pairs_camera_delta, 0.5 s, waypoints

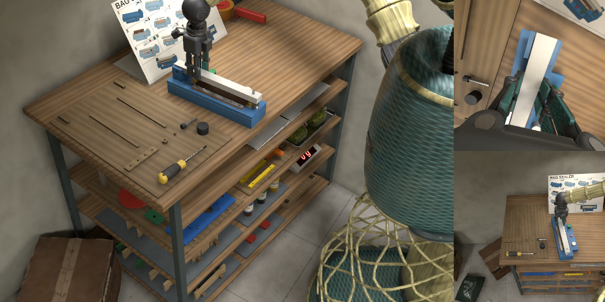R -96 -268 1931, -1 71 71, 56 -58 59, 30. Base. Camera 1276, 0 -71 -70

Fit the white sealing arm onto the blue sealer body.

position x=+1 y=+6 z=+7 rotation rx=-0.1 ry=+0.2 rz=-0.2 grip=-13 | base forward=+0 left=+0 turn_left=+0.0
